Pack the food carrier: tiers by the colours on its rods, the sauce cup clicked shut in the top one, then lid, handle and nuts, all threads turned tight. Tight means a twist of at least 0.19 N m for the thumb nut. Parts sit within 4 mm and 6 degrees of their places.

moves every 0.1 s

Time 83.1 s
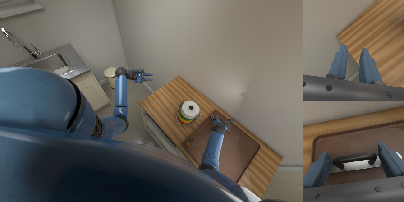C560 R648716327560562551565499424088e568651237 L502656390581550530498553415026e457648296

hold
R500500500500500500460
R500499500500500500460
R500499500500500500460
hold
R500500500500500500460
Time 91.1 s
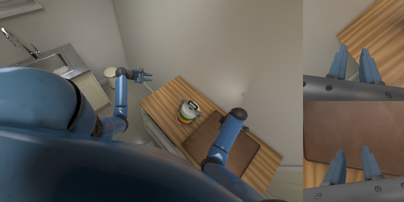C560 R629694308516599500448509415031e573649244 L502656390581550530498553415026e457648296

R521531477502524513500
R515523481502519510500
R509513488501512506500
R504505494500505502500
R501501498500501500500
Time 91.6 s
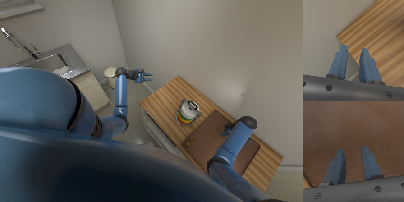C560 R636705300500600500424500435031e579648244 L502656390581550530498553415026e457648296

R499500500500500500500
hold
B499501500
B497503500
B493509500
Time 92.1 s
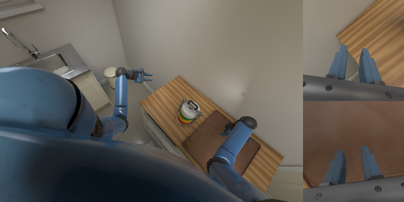C560 R636706299499600500424499435031e579648243 L501656390581550530498553415026e457648296

B488516500
B483522500
B478527500
B475531500
B472535500
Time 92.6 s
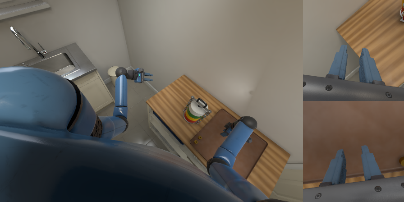C560 R636705300500600500424500435031e582648244 L502656390581550530498553415026e460648296

B471537500
B470538500
B469538500
B469538501
B471536501
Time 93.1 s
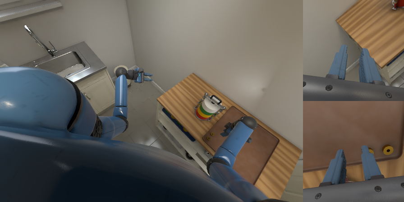C560 R636705300500600500424500435031e582648244 L502656390581550530498553415026e460648296

B474534500
B477530500
B481525500
B485519500
B489514500
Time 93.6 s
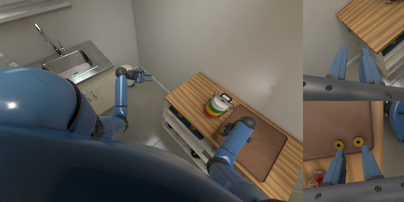C560 R637705300500600500424500435031e581648244 L502656390581550530498553415026e459648296

B494507500
hold
hold
hold
hold
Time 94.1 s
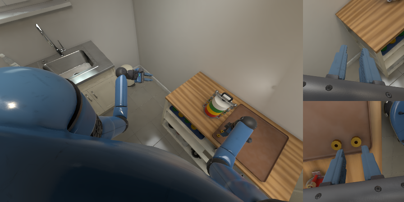C560 R636706300500600500424500435031e579648243 L501656390581550530498553415026e456648296

hold
hold
hold
hold
hold
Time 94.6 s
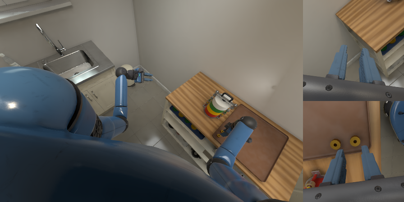C560 R637705300500600500424500435031e580648244 L502656390581550530498553415026e458648296

hold
R499507499
R498514498
R498519498
R499522499
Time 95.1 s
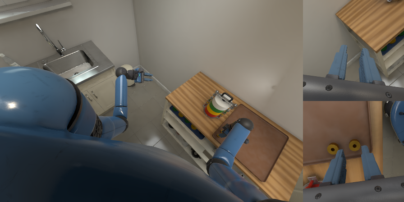C560 R636712299500600500424500435031e579648243 L502656390581550530498553415026e457648296

R499522500
R500520500
R500517499
R499513499
R499507499
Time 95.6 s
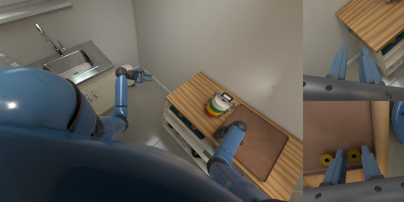C560 R635722299500600500424500435031e580648244 L502656390581550530498553415026e457648296

hold
hold
R500500500500500500469
R500500500
hold
hold
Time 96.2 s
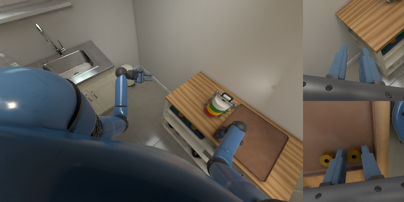C560 R636722299500600500424500435025e580648244 L502656390581550530498553415026e457648296

hold
hold
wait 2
R500492500
R500483501
R499472505500497500500
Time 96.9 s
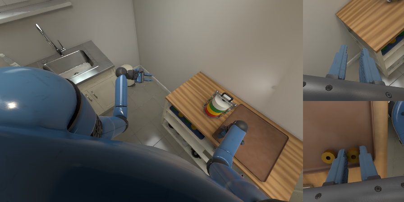C560 R636720299500600500424500435025e579648243 L502656390581550530498553415026e457648296

R497463510501494499500
R493461518501488499500
R487463526501482499500
R483465532502477498500
R481467534502475498500
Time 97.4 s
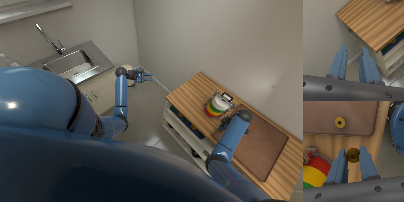C560 R630698310502600503445503416025e578647247 L502656390581550530498553415026e457648296

R478468534502475498500
R475468533503474497500
R474468532503474497500
R473468531502474498500
R473468531501472498500
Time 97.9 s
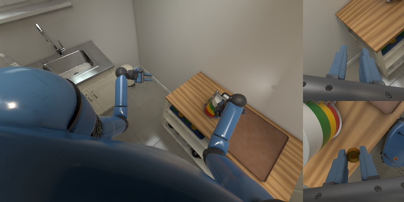C560 R616681329505600509492509401025e576644256 L502656390581550530498553415026e457648296

R474469533501471497500
R480471537500469497500
R490474540499468498500
R507481540497470499500
R524488538495473500500
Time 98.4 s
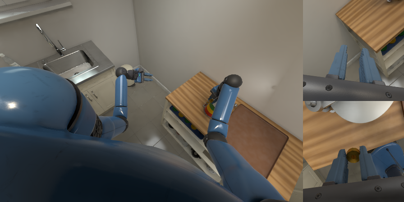C560 R609666349504600509549506413025e579634274 L502656390581550530498553415026e457648296

R532489535494474501500
R533487529494475501500
R526487519496481501500
R516490510498487500500
R508494503500494500500
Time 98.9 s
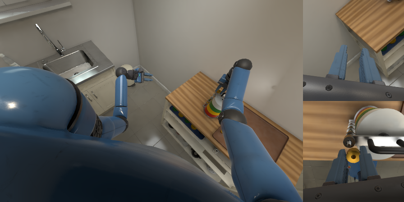C560 R623660363500600500579500439025e589612291 L502656390581550530498553415026e457648295

hold
R500499499500500500500
hold
hold
hold
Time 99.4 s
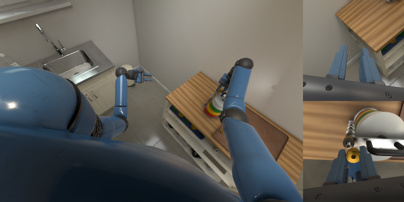C560 R624660363500600500580500440025e590611291 L502656390581550530498553415026e457648296

R500500500
R500500501
R500500505
R500501507
R500501508
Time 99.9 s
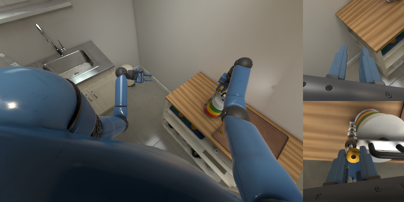C560 R624660365500600500580500440025e590608293 L502656390581550530498553415026e457648296

R500501506
R501501503
R501503501
R500505499
R500505499
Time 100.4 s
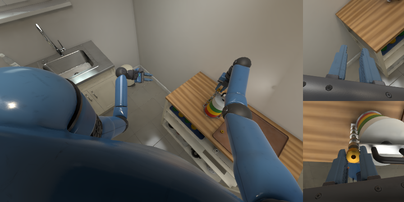C560 R624662367500600500580500440025e591606294 L502656390581550530498553415026e457648296

R500507500
R500505500
R500502500
hold
hold
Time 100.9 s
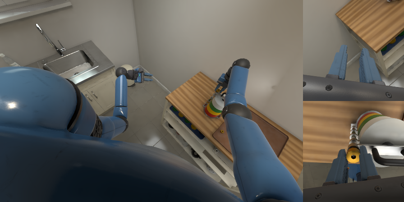C560 R624663367500600500580500440025e591606294 L502656390581550530498553415026e457648296

R500502500500523500500
R500502500500547500500
R500502500500555500500
R500502500500555500500
R500502501500555500500
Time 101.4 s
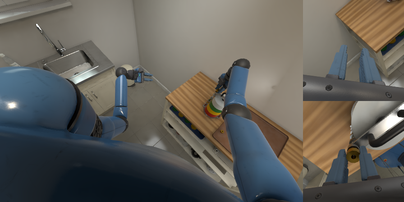C560 R624663367500600500506500400025e591607294 L502656390581550530498553415026e457648296

R500502501500555500500
R500502501500555500500
R500502501500556500500
R500502501500556500500
R500502501500555500500
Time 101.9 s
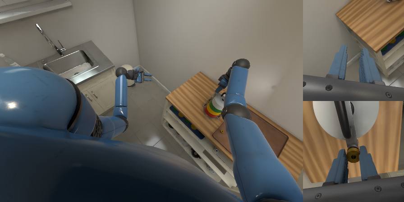C560 R624663367500600500423500436025e591607294 L502656390581550530498553415026e457648296

R500502501500555500500
R500502501500556500500
R500502501500556500500
R500502501500555500500
R501501501500555500500
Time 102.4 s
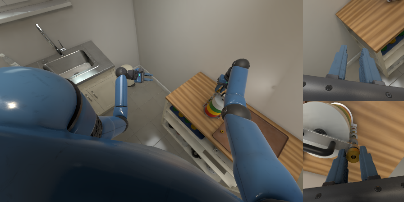C560 R624663367500600500410500544025e591607294 L502656390581550530498553415026e457648296

R501501501500556500500
R501501501500556500500
R501501501500555500500
R501501501500555500500
R501501501500556500500
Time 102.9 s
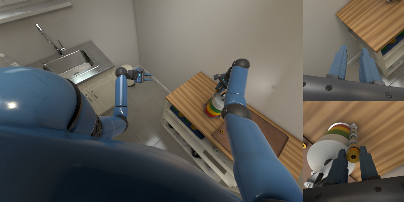C560 R624663367500600500493500600025e591606294 L502656390581550530498553415026e457648296

R501501501500556500500
R501501501500555500500
R501501501500555500500
R501501501500556500500
R501501501500555500500
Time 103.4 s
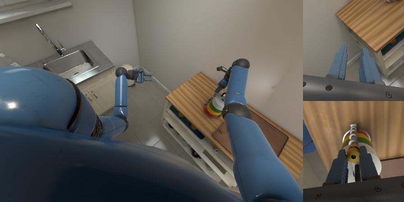C560 R624664367500600500583500556025e591606294 L502656390581550530498553415026e457648296

R501501500500555500500
R501501500500556500500
R501501500500552500510
R501501500500532500506
R500501500500508500500
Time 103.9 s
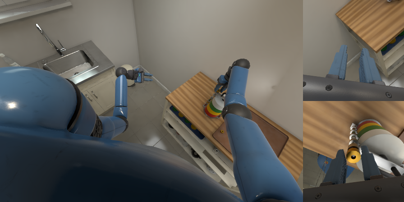C560 R624664367500600500598500479035e591606294 L502656390581550530498553415026e457648296

R500501500500479500500
R500500500500456500500
R500499500500447500500
R500499500500445500500
R500499500500445500500
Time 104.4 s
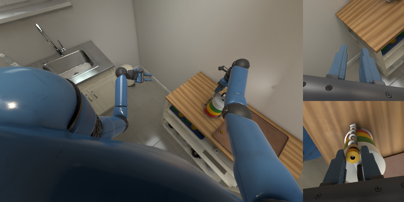C560 R624664367500600500580500560031e591606294 L502656390581550530498553415026e457648296

R500499500500445500500
R500500500500445500500
R500500499500445500500
R500500499500446500500
R500500500500445500500
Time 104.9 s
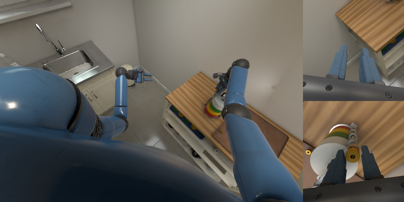C560 R624664367500600500488500599031e590606294 L502656390581550530498553415026e457648296

R500499500500445501500
R499499500500445501500
R500500499500446500500
R500500499500446500500
R500499500500445500500
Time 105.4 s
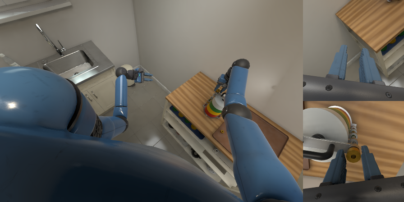C560 R624664367500600500408500539031e591606294 L502656390581550530498553415026e457648296

R500499500500445500500
R500500500500445500500
R500500500500445500500
R500500500500445500500
R500500499500446500500
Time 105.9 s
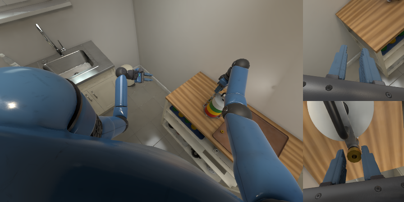C560 R624664367500600500420500440031e591606294 L502656390581550530498553415026e457648296

R499499499500445500500
R500499500500445500500
R500500500500445500500
R500500500500446500500
R500500499500445500500
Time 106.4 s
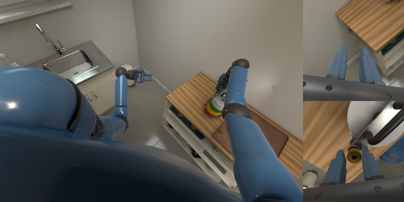C560 R624664367500600500512500401031e591606294 L502656390581550530498553415026e457648296

R500499500500445500500
R500500500500446500500
R500499500500449500469
R500500499500468500500
hold
